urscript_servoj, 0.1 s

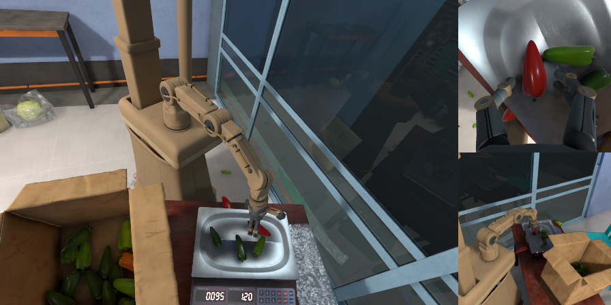R joints 4 79 40 -14 53 54, 547 -37 124, 26 -2 -97, 28 -95 10, 57, tips 0 -36 122, 10 35 123, -10 35 123. Torso joints 316. Camera 606 -394 825, -38 56 -73, 73 67 14
servoj([0.0779, 1.3762, 0.7045, -0.2434, 0.9289, 0.9471])
rq_move(118)
set_thumb([0.000, -0.036, 0.122])
set_index([0.010, 0.035, 0.123])
set_middle([-0.010, 0.035, 0.123])
set_torso([0.316])

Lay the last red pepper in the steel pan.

servoj([0.0751, 1.1996, 0.9525, -0.2209, 0.8532, 0.8722])
rq_move(116)
set_thumb([0.000, -0.037, 0.122])
set_index([0.010, 0.036, 0.123])
set_middle([-0.010, 0.036, 0.123])
